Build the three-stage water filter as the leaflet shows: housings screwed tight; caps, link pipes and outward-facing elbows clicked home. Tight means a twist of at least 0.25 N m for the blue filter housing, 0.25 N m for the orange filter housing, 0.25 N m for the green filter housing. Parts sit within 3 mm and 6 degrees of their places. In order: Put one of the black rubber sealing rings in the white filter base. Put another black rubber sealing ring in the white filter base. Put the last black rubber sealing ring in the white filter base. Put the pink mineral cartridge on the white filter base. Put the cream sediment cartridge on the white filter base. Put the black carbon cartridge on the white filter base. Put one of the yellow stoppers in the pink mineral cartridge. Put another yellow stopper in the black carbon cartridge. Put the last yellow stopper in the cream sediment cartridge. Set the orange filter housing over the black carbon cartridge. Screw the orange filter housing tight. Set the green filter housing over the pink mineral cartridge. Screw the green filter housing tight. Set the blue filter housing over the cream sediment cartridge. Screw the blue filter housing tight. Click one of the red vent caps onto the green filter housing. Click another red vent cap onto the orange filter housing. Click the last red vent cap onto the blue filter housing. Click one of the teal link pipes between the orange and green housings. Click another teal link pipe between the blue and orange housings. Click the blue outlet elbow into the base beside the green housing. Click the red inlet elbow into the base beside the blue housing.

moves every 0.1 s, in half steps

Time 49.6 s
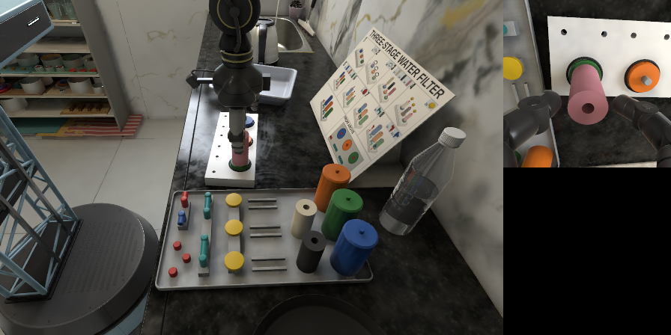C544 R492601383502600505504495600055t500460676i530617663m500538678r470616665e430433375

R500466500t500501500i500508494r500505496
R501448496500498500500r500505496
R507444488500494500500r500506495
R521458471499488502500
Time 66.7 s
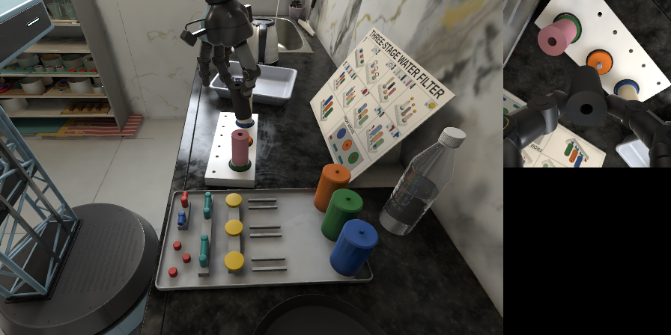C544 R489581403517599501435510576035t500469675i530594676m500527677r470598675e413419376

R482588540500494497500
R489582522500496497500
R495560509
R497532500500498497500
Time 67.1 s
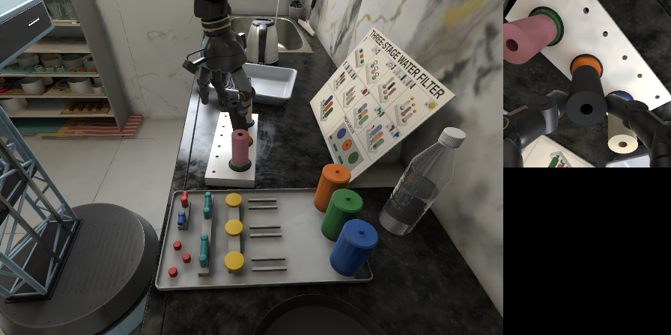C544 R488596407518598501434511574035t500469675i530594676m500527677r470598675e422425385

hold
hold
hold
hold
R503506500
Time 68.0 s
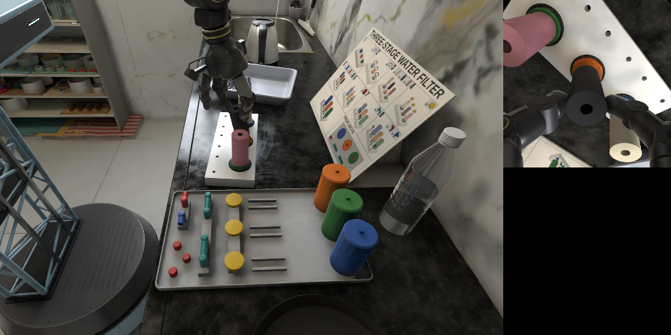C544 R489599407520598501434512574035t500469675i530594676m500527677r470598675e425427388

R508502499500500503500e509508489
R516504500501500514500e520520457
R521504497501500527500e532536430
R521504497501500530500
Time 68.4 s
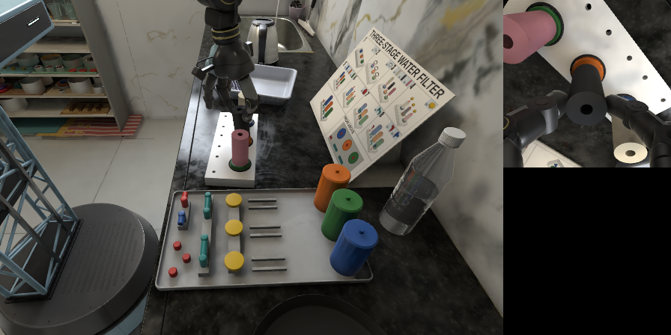C544 R491599407511599502433506574035t500469675i530594676m500527677r470598675e429431381

R517508498502500525500
R509510502501500514500
R503512500
R500508500
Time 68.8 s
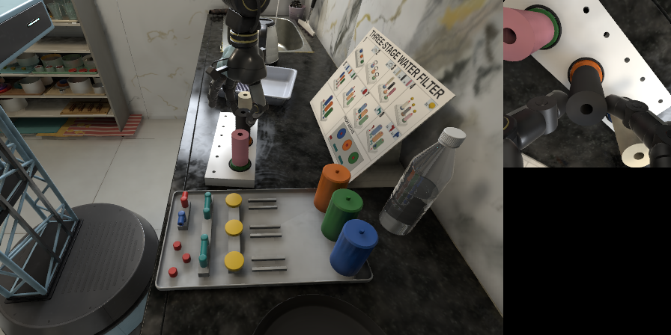C544 R493601407499600502433498574035t500469675i530594676m500527677r470598675e434437375

hold
hold
R500500500502500501500t500509498m500487497
Rt500501500m500498500
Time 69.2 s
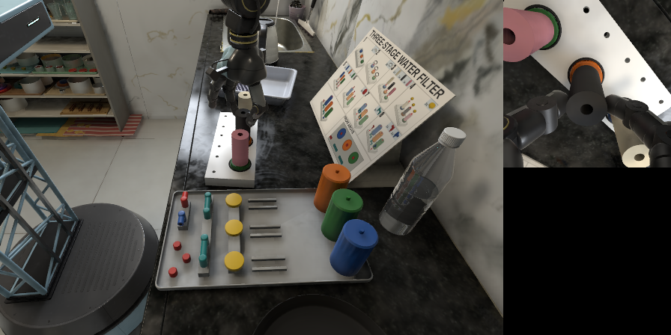C544 R493601407499600503433498574035t500469675i530594676m500528678r470598675e434437375

R500498500t500499500m500501500
R498496499
Rt500499500
Rt500499500m500500499
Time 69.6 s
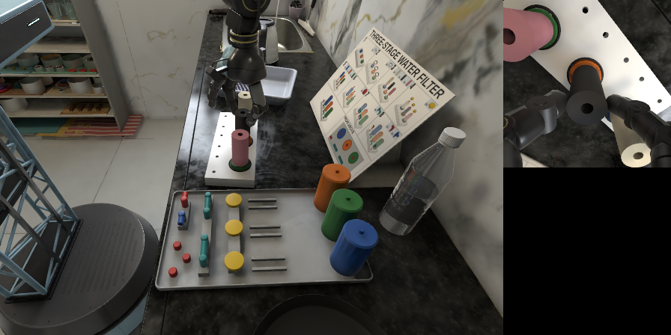C544 R493601407499600503433497574039t500467676i530594676m500530678r470598675e433437374

Rt500496500i500504498m500504500r500503498
Rt500491500i500516492m500509500r500514492
Rt500492500i500518490r500516490
Rt500495500i500521487m500505500r500516489
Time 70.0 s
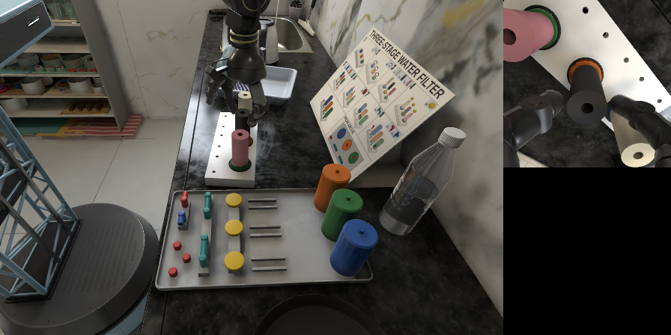C544 R493601407499600503433497574052t500461676i530607670m500536678r470609669e433437374

Ri500516489r500513490
R500488500t500501500i500513490m500499500r500512490
R500466500t500507499i500504497m500489498r500505496
R499450494500504500500t500501500i500503497m500499500r500504496
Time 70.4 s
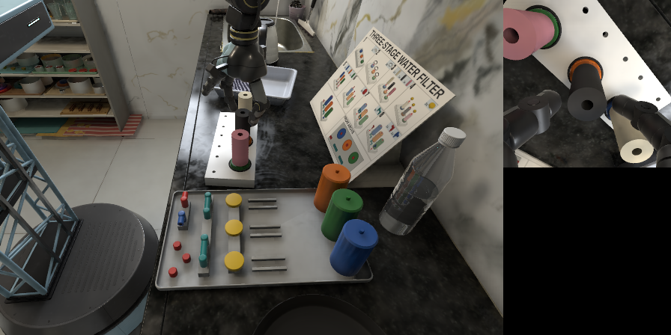C544 R493598407499600503433497574051t500461676i530623658m500536678r470622659e432435374

R498444483500510500500t500503500m500496500r500502499
R499454460500520500500m500502501r500502498
R499464432500530500500t500501500
R500478409499538502500
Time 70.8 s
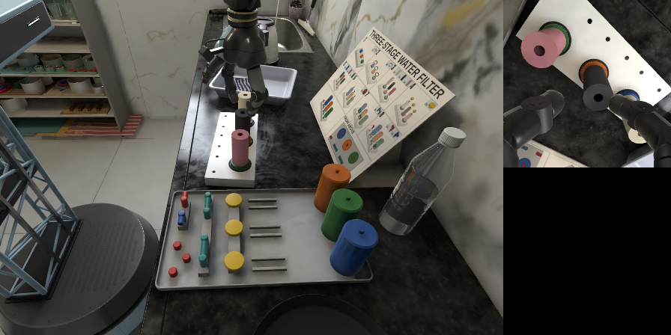C544 R493589401500600503440498580047t500463676i530624657m500533678r470624657e425429370

R499490398500544503500m500501500
R500500396500550500500
R499504395500554500500
R499508398500556500500
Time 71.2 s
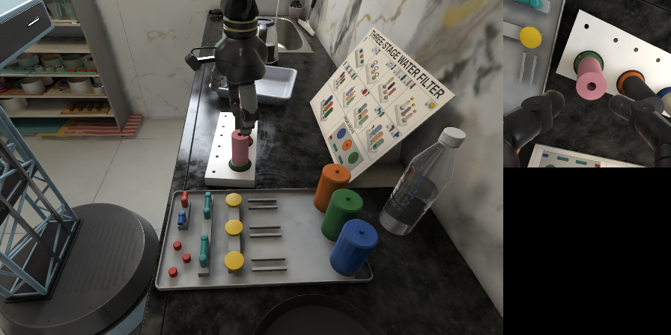C544 R493588379500600503473497596048t500464676i530624657m500534678r470624657e421428364

R499512401500558500500
R499518401500558500500
R498520402500558500500
R498526402499558502500
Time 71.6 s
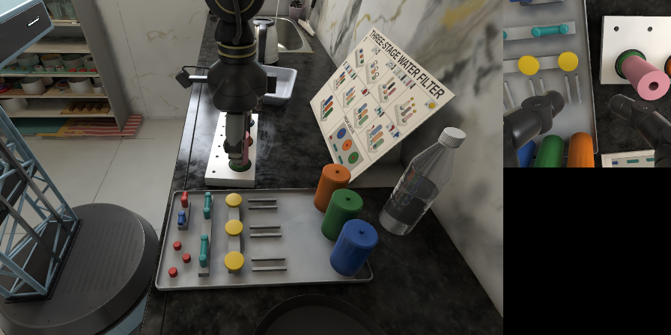C544 R492591359501600503514497599048t500464676i530624657m500534678r470624657e421430358

R499528403499558502500
R500532406500558500500
R500534406498556499500
R499540403498554499500
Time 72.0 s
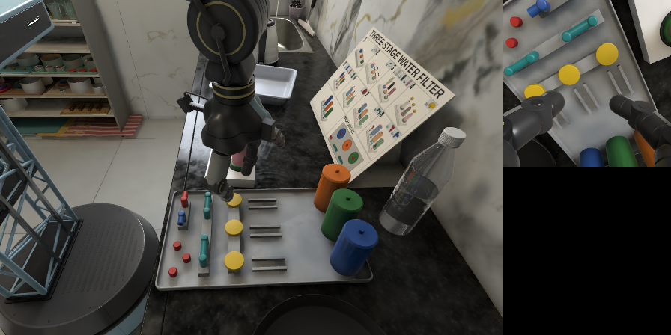C544 R492597340501600503552497585048t500464676i530624657m500534678r470624657e424435352

R500544406500550500500
R499550411500546500500
R498558418498542499500
R498560436498532499500
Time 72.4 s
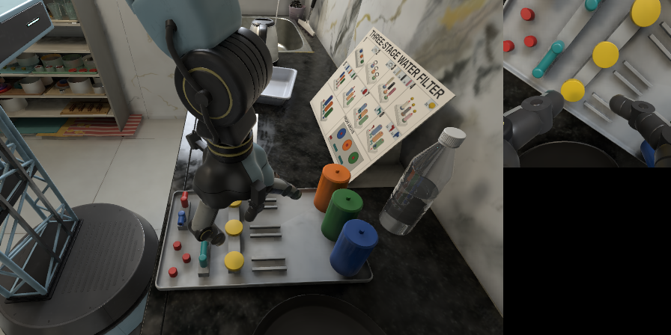C544 R492607321502600502577497563048t500464676i530624657m500534678r470624657e428443344

R501554462498522499500
R500538482500512500500
R501518496
R500504500
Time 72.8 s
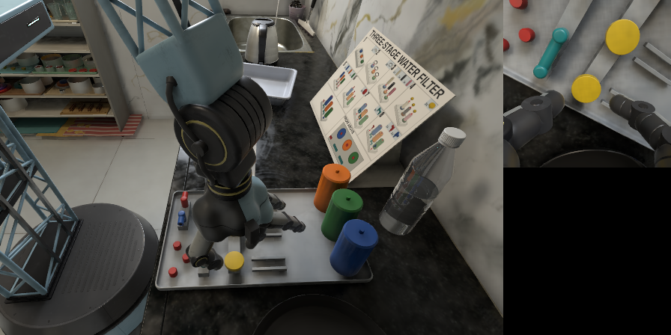C544 R492616316502600502584497555048t500464676i530624657m500534678r470624657e432450341

R499498502498500499500
hold
hold
R499518502
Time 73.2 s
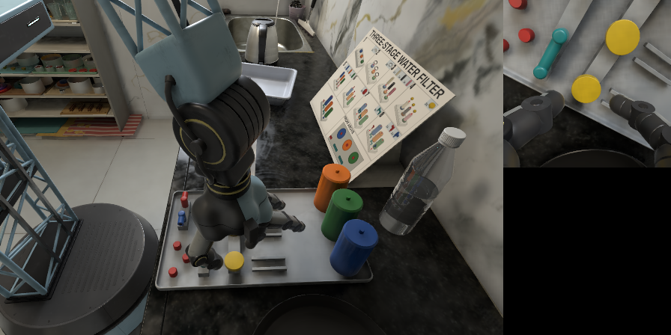C544 R492616316502600502584497554048t500464676i530624657m500534678r470624657e432449341

R499536502
R499544502
R499534502
R499518502
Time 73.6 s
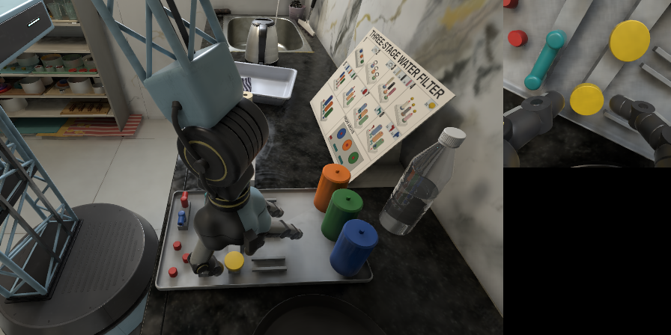C544 R492622316502600502584497555048t500464676i530624657m500534678r470624657e435454340

hold
hold
hold
Rt500501500m500499500
R500500500t500504500m500495500
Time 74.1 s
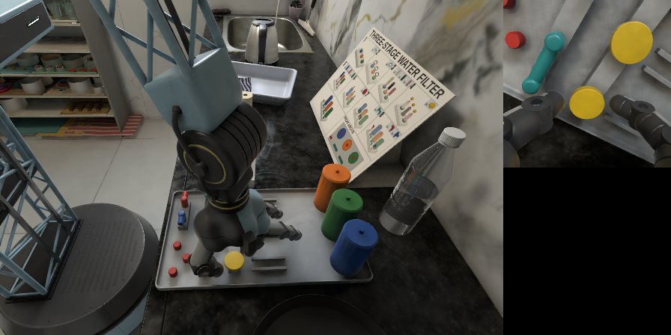C544 R492624317502600502584497555047t500464676i530624657m500534678r470624657e435455340

hold
Rt500504500
Rt500504500m500496500
Rt500504500m500496500
Rt500504500m500496500
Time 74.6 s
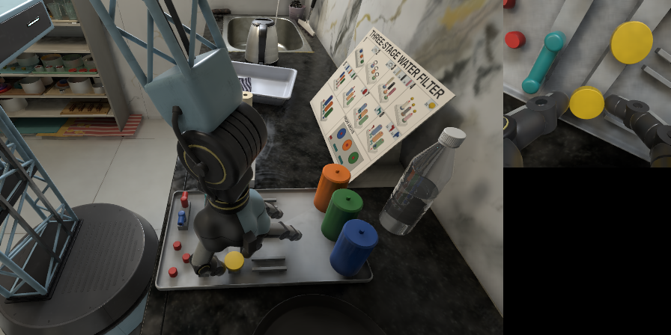C544 R492624317502600502584497555035t500469676i530624657m500528678r470624657e435455340

Rt500504500m500496500
Rt500502500i500500501m500495499r500499501
Rt500507498i500497503m500487496r500497503
Rt500513496i500493506m500479493r500494505
Rt500514495i500493506m500479492r500492506
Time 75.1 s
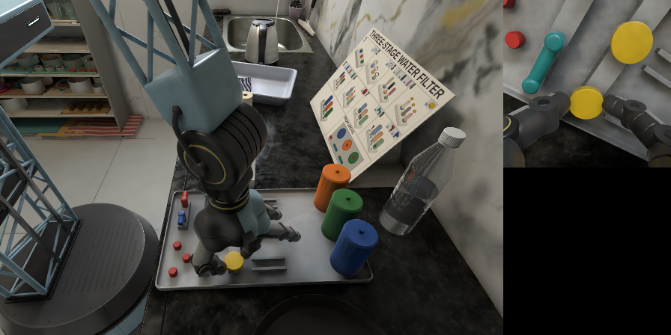C544 R492624317502600502584497555031t500471676i530620661m500525678r470620660e435455340

R500496500t500515495i500492506m500479492r500492506
R500476500500498500500i500492506r500492506
R499454504i500492506r500492505e485466518
R499438523500498497500i500492505r500492505
